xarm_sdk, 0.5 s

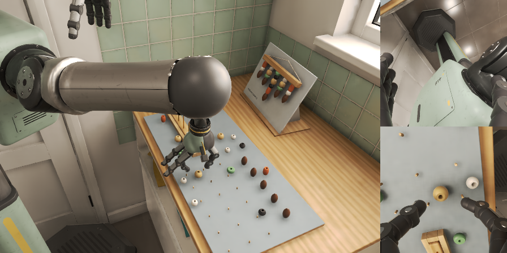R 360 -412 57, -2 1 -100, -81 59 3, 47, tips 0 -33 144, 23 102 129, 0 31 146, -23 102 129. L 227 -168 481, -22 3 -98, -82 -55 17, 126, tips 0 76 145, 23 -74 147, 0 -74 147, -23 -74 147. Camera -141 -803 728, 60 50 -63, 65 -76 1
right.set_servo_cartesian([359.6, -411.8, 57.2, 178.5, -0.2, -126.1])
right.set_gripper_position(316)
right.move_thumb(0.0, -33.1, 144.4)
right.move_index(23.0, 102.4, 129.0)
right.move_middle(0.0, 31.4, 146.3)
right.move_ring(-23.0, 102.4, 129.0)
left.set_servo_cartesian([227.0, -167.7, 481.1, 170.4, 8.2, -57.6])
left.set_gripper_position(850)
left.move_thumb(0.0, 75.7, 144.9)
left.move_index(23.0, -74.1, 146.5)
left.move_middle(0.0, -74.1, 146.5)
left.move_ring(-23.0, -74.1, 146.5)

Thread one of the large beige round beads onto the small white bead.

right.set_servo_cartesian([358.7, -415.8, 30.9, 178.5, -0.2, -126.1])
right.set_gripper_position(127)
right.move_thumb(0.0, -19.3, 144.4)
right.move_index(23.0, 102.4, 129.6)
right.move_middle(0.0, 16.6, 146.3)
right.move_ring(-23.0, 102.4, 129.6)
left.set_servo_cartesian([226.8, -168.5, 481.0, 170.4, 8.2, -57.6])
